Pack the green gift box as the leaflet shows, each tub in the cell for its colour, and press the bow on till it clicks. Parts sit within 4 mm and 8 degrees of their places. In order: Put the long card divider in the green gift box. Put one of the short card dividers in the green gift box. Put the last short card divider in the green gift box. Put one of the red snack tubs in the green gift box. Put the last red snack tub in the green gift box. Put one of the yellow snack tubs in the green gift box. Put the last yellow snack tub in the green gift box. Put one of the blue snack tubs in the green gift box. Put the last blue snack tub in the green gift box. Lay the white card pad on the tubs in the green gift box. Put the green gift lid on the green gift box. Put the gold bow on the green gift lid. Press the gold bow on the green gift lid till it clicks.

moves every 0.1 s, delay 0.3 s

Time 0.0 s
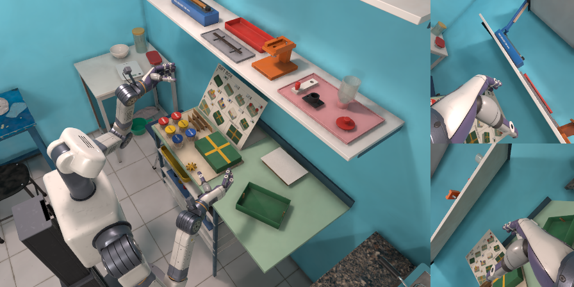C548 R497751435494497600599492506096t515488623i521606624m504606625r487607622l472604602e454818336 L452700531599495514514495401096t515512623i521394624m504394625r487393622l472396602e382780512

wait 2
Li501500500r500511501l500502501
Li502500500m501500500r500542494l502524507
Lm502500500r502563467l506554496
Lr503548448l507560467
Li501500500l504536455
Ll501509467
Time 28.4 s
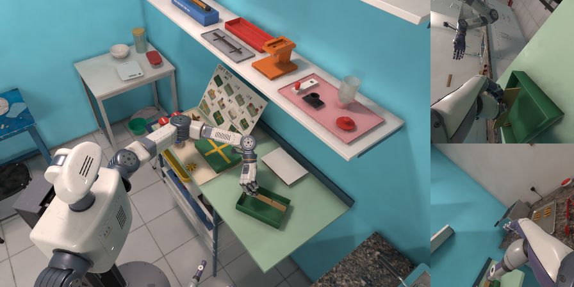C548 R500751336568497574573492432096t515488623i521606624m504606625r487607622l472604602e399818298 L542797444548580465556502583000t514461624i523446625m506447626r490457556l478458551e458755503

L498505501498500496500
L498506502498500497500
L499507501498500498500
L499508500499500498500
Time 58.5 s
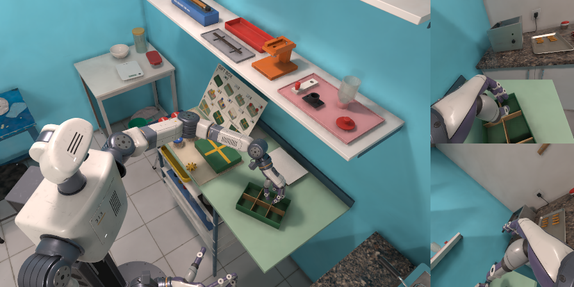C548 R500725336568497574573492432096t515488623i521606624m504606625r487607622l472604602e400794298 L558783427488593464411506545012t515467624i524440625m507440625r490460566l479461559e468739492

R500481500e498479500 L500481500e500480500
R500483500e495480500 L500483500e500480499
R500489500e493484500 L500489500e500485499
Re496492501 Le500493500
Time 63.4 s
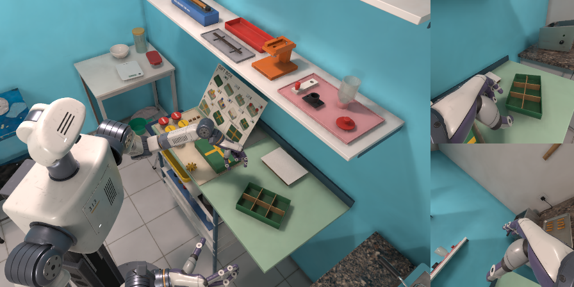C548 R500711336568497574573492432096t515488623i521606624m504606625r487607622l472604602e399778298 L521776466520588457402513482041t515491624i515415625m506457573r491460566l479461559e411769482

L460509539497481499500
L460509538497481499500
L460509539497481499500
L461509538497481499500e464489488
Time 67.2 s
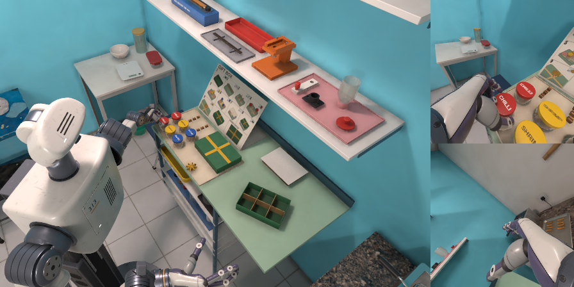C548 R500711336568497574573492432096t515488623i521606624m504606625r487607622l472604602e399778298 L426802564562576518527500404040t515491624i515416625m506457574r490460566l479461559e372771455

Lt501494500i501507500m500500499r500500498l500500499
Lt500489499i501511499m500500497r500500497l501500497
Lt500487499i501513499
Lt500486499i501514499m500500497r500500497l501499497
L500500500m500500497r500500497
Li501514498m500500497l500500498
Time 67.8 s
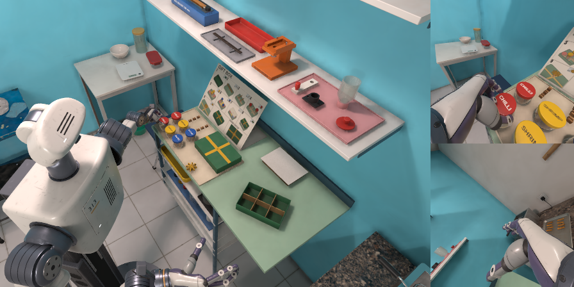C548 R500711336568497574573492432096t515488623i521606624m504606625r487607622l472604602e399778298 L426802564562576518527500404035t515488624i515420625m506456572r491460564l479461557e372771455

Lm500500497r499500497l500500498
hold
L500498500m500500497r500499497l500499498
L501486500
L502471499m500500497r500499498l500499498
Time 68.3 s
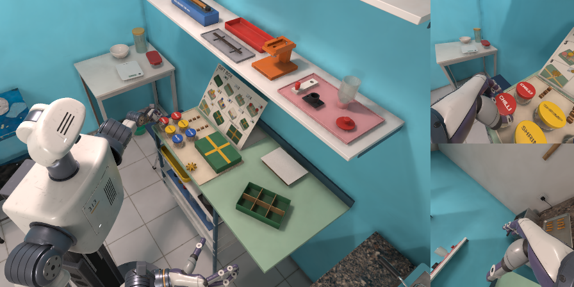C548 R500711336568497574573492432096t515488623i521606624m504606625r487607622l472604602e399778298 L426802564562576518527500404034t515487624i515420625m506456567r490460560l479460554e372771455

L506457496500501500500
L511450490500502500500
L521454482500504500500t501486498m500499499r500499499l500499499
L529464475500505500500
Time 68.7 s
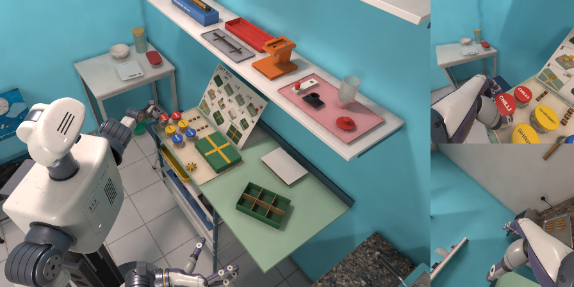C548 R500711336568497574573492432096t515488623i521606624m504606625r487607622l472604602e399778298 L427794564562576518527500404034t515488624i515420625m506456564r490459557l478459552e371770455

L537478469500506500500
L542489465500507500500r499499499
L544496463500508500500
L543499463500508500500e512508493
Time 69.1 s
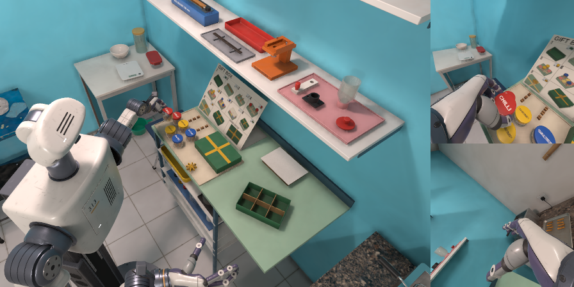C548 R500711336568497574573492432096t515488623i521606624m504606625r487607622l472604602e399778298 L436777555563576514522501402035t515487624i515420625m506455563r490458556l478458551e370769457

L542500464499507500500e513508493
L543500464499507500500e517509494
L544500464500508499500
L543501464500508500500
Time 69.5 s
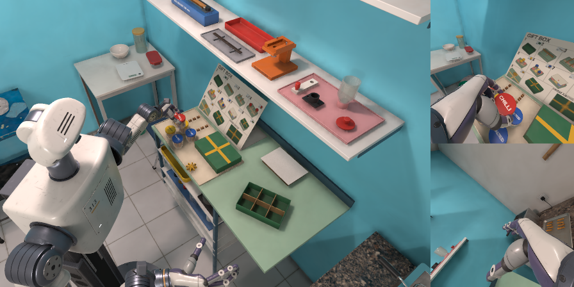C548 R500711336568497574573492432096t515488623i521606624m504606625r487607622l472604602e399778298 L454775539564577508511501401035t515487624i515420625m506455563r490457556l478458551e375773454

L543500463500507500500
L543500463500507500500
L543500464499508500500e516504504
L543499464499508500500e506497520
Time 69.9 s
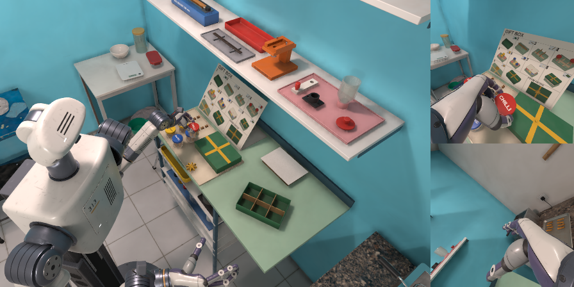C548 R500711336568497574573492432096t515488623i521606624m504606625r487607622l472604602e399778299 L473775523564577501501501400035t515487624i515420625m506455563r490457556l478458551e383777451

L543499464500507500500e502493532
L542500464500507500500e510495528
L542501464499508500500e523501514
L544500463499508499500e532506502
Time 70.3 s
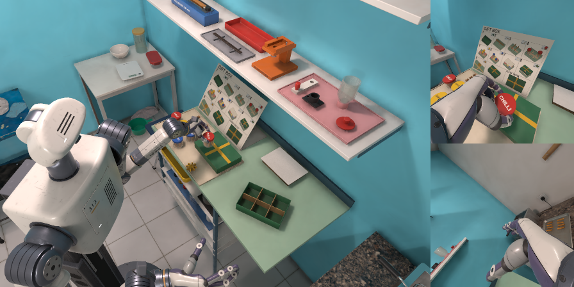C548 R500711336568497574573492432096t515488623i521606624m504606625r487607622l472604602e399778299 L491775507564577494490500400035t515487624i515420625m506455563r490457556l478458551e391778453

L544500463500507500500e535506498
L543500463500507500500e537505496
L542500464500507500500e537503494
L542500464500507500500e537502493
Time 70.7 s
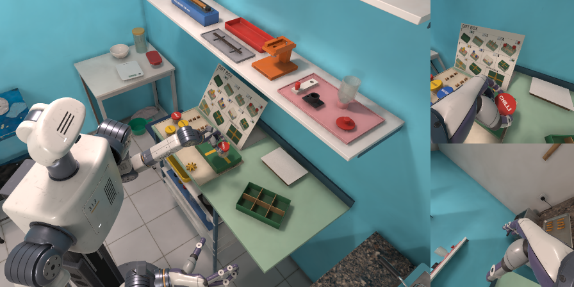C548 R500711336568497574573492432096t515488623i521606624m504606625r487607622l472604602e399778298 L510775491563576487479500402035t515487624i515420625m506455563r490457556l478458551e399778460

L543499464500508500500
L543500464500508500500
L543500463500507499500
L543499463499507499500
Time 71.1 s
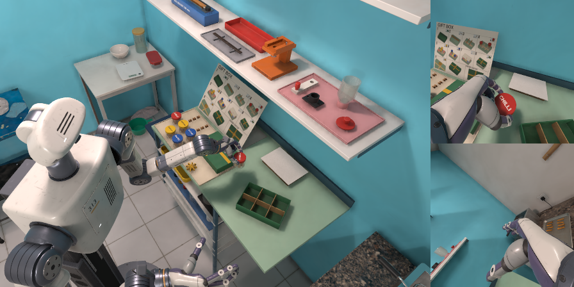C548 R500711336568497574573492432096t515488623i521606624m504606625r487607622l472604602e399778299 L528775475561577481470500405035t515487624i515420625m506455563r490457556l478458551e416780457

L543499463499507500500e537493489
L543500464500507500500e536491490
L543502465500507500500
L541505465500507500500
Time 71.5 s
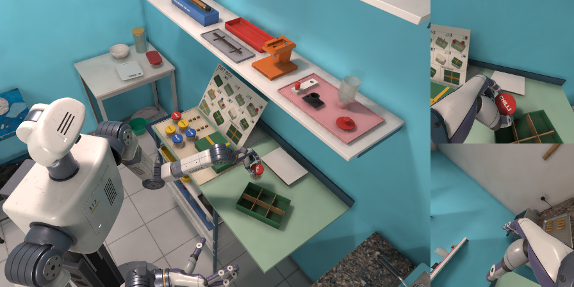C548 R500711336568497574573492432096t515488623i521606624m504606625r487607622l472604602e399778299 L546775459559576474459500409035t515487624i515420625m506455563r490457556l478458551e432779451

L538512468500506499500
L532520472500505499500e520491494
L520524482500504500500t502486499e511493506
L509522493e503497508
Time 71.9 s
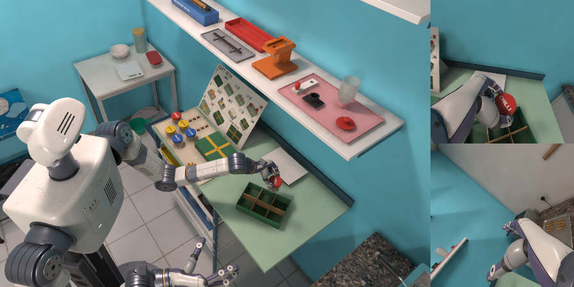C548 R500711336568497574573492432096t515488623i521606624m504606625r487607622l472604602e399778299 L564777444556577468450500413035t515487624i515420625m506455563r490457556l478458551e447774446

L502514499
L499505501
hold
hold
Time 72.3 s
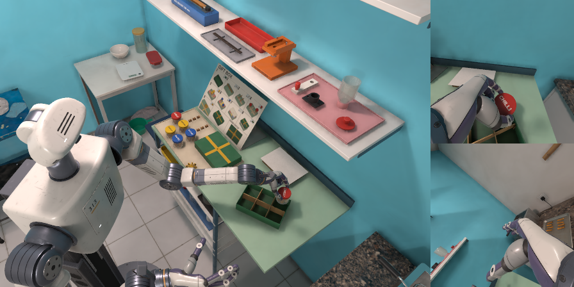C548 R500711336568497574573492432096t515488623i521606624m504606625r487607622l472604602e399778298 L572786437554577466446500416035t515488624i515421625m506455563r490457556l478458551e453772445

L500510500499500499500
L499520501499500498500
L499526501
L499525501
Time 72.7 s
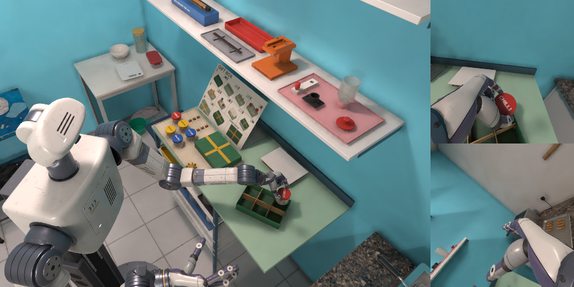C548 R500711336568497574573492432096t515488623i521606624m504606625r487607622l472604602e399778298 L572786437555577466446500416035t515488624i515421625m506455563r490457556l478458551e452772446

L499523500
L500518499
L500513499
L500510500t500489499i501510499
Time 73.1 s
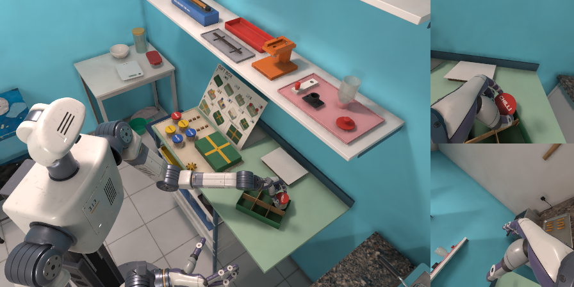C548 R500711336568497574573492432096t515488623i521606624m504606625r487607622l472604602e399778298 L571797437555576465446500416035t515488624i515421625m506455563r490457556l478458551e450773445

L500506501t500496500i500503500
Lt500501500i500499500
Lt500503500i500497500
Lt500505500i500495500
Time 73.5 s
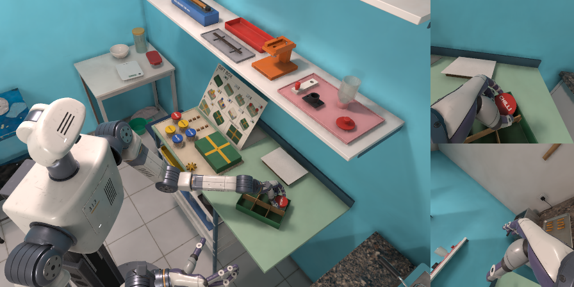C548 R500711336568497574573492432096t515488623i521606624m504606625r487607622l472604602e399778298 L572803437556575465446501416035t515488624i515420625m506455563r490457556l478458551e449774444

Lt500505500i500495500m500501505r500500503l500502503
Lt500502500m500502507r500501503l501503504
Lm500501507r500502507l500501504
Lm500500506r500501503l500501502
Lm500499504r500500502l500500502
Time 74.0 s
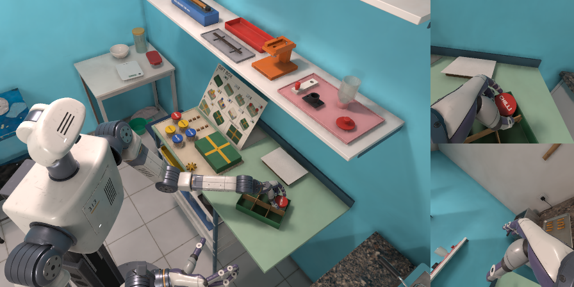C548 R500711336568497574573492432096t515488623i521606624m504606625r487607622l472604602e399778298 L572803437556575465446501416043t515493624i515415625m506456564r490458556l478458551e449774444

Lr500500502
Lm500500501l501500502
Lm500500501r500500502
L499498500t500501500r500500502l501500502
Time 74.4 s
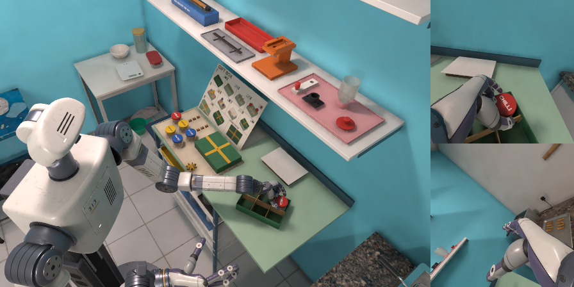C548 R500711336568497574573492432096t515488623i521606624m504606625r487607622l472604602e399778298 L572803437556575465446501416043t515493624i515414625m506457573r490459561l478460555e449774444

L497486503500498500500r500500502
L492475508500496500500l500500502e496501506
L480476520500492500500
L467484532500487500500i500499500
L461492539500484500500
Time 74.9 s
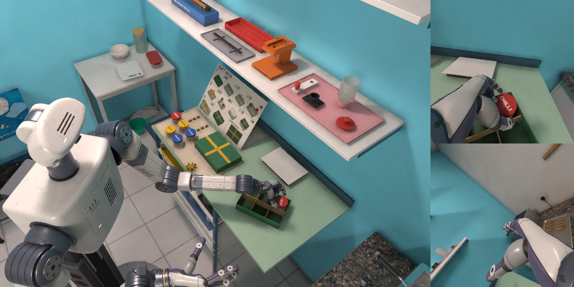C548 R500711336568497574573492432096t515488623i521606624m504606625r487607622l472604602e399778298 L571800438556575466447501415044t515494624i515413625m506456574r490459565l479460558e448774444

L460497540500484500500
L460501540500484501500e471508508
L461502540500483501500e472505513
L461502540500483500500e473502516
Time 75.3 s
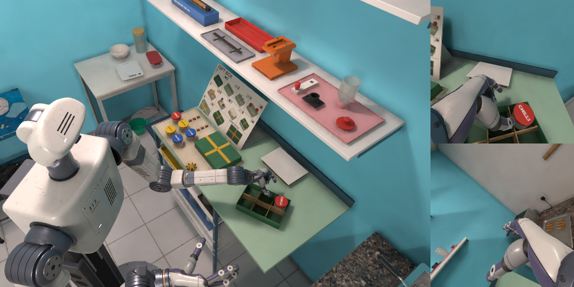C548 R500711336568497574573492432096t515488623i521606624m504606625r487607622l472604602e399778298 L559793450561575476462501407044t515494624i515413625m506456574r490459566l478461560e440777447

L460502541500483500500e473502513
L460502541500483500500e475503507
L461501540500483500500e477503502
L462501539500484501500e479502501
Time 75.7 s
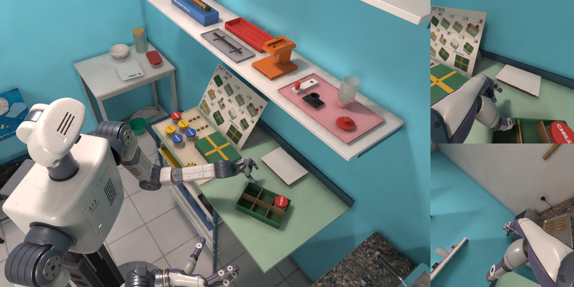C548 R500711336568497574573492432096t515488623i521606624m504606625r487607622l472604602e399778298 L543793468565575491485500401045t515494624i515413625m506456574r490459566l478461560e427780451

L462502539500484501500e481501501
L462502540500483501500e482500500
L462502540500483500500e484500500
L461502540500483500500e483498508
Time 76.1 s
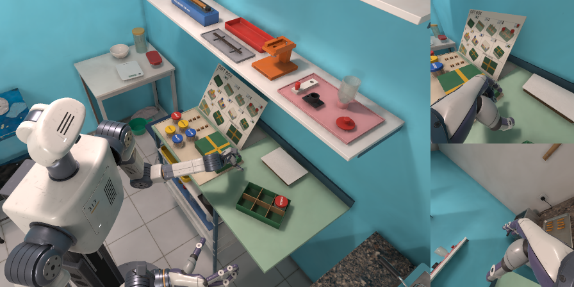C548 R500711336568497574573492432096t515488623i521606624m504606625r487607622l472604602e399778298 L526793485565576506510500400045t515494624i515413625m506456574r490459566l478461560e417781454

L461501539500484500500e484497511
L463500540500484501500e487497507
L462502540500483501500e491498503
L462502540500483500500e492499503
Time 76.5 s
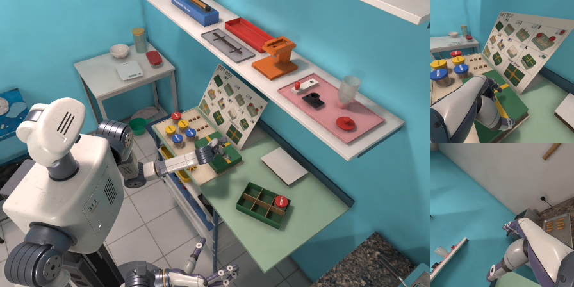C548 R500711336568497574573492432096t515488623i521606624m504606625r487607622l472604602e399778298 L509794503562576522534500406045t515494624i515413625m506456574r490459566l478461560e409781455

L462501539500484500500e493499504
L463500540500483501500e496498506
L462501540500483501500e498497507
L462502540500483501500e499497508
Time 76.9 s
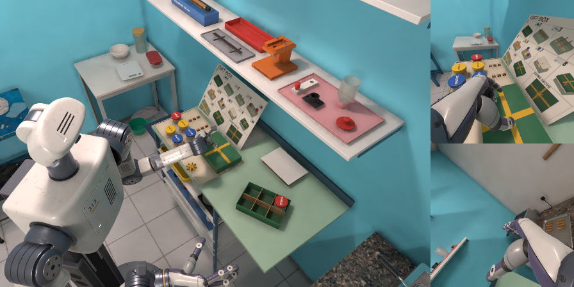C548 R500711336568497574573492432096t515488623i521606624m504606625r487607622l472604602e399778298 L493795521554576536555499417045t515494624i515413625m506456574r490459566l478461560e404780458

L462501540501483500500e500497510
L463501540501484500500
L463501540500484501500
L463500540500483501500
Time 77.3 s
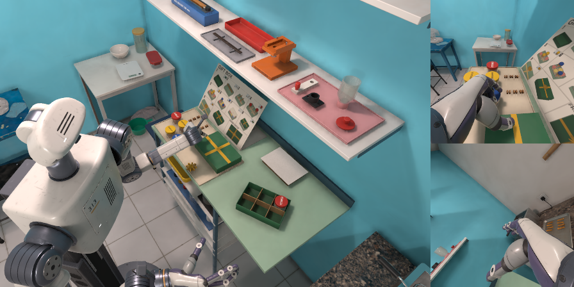C548 R500711336568497574573492432096t515488623i521606624m504606625r487607622l472604602e399778298 L476795539544576547574500433045t515494624i515413625m506456574r490459566l478461560e403778461

L463501541500483500500e506493518
L464501539500484500500e505491520
L467501535500485500500e507491519
L474501528500488500500
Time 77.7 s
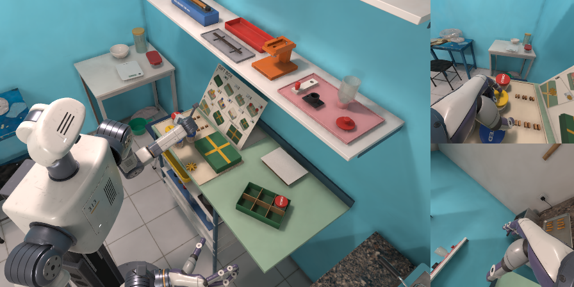C548 R500711336568497574573492432096t515488623i521606624m504606625r487607622l472604602e399778298 L460795557531576557588500452045t515494624i515413625m506456574r490459566l478461560e405777466

L482500520500492501500
L491499510500496501500
hold
hold
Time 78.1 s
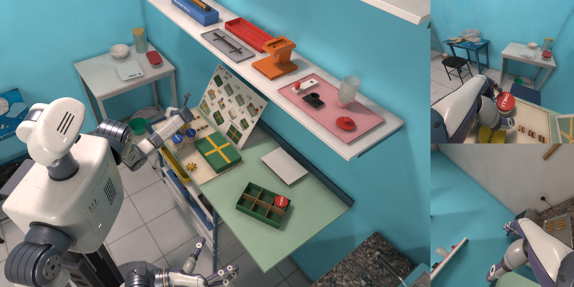C548 R500711336568497574573492432096t515488623i521606624m504606625r487607622l472604602e399778298 L446796572518576562596500472045t515494624i515413625m506456574r490459566l478461560e407773474

hold
L500507500
L501514500
L501516500
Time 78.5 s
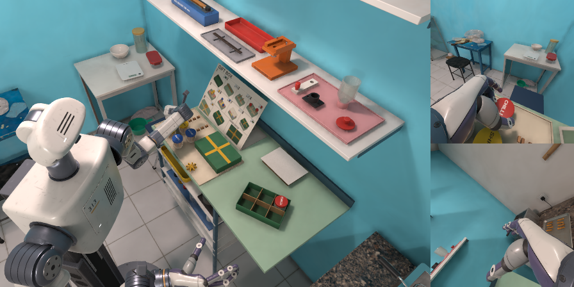C548 R500711336568497574573492432096t515488623i521606624m504606625r487607622l472604602e399778298 L443796575516577562597500475045t515494624i515413625m506456574r490459566l478461560e408772475

L501513500
L500508499
hold
hold
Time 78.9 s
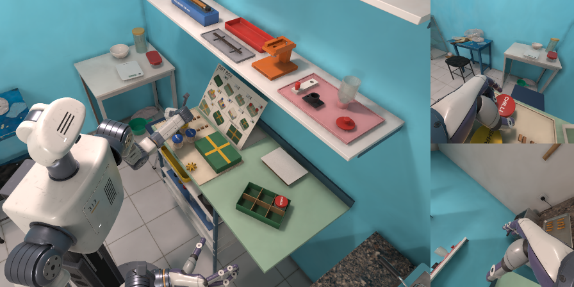C548 R500711336568497574573492432096t515488623i521606624m504606625r487607622l472604602e399778298 L443801575515577562597501475045t515494624i515413625m506456574r490459566l478461560e409773474

Lt500496500i501505500
hold
Lt500496500i500505500
Lt500496500i500505500
Li500505500
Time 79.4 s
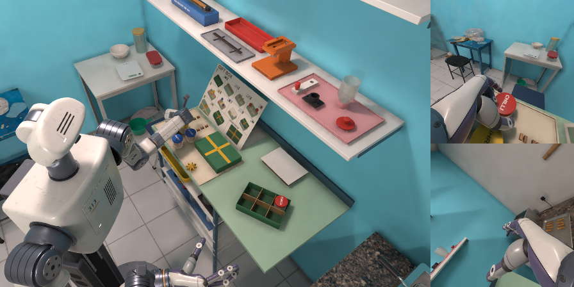C548 R500711336568497574573492432096t515488623i521606624m504606625r487607622l472604602e399778298 L444802574516577562597500475043t515493624i515414625m506456574r490459566l478461560e409773474

Lt500501500i499500500
Lt500496500i500504500
Lt500491499i501509499m500500497r500500498l501500498
Lt501487499i502514499r500500497
Lm500500497r500500497l501500497
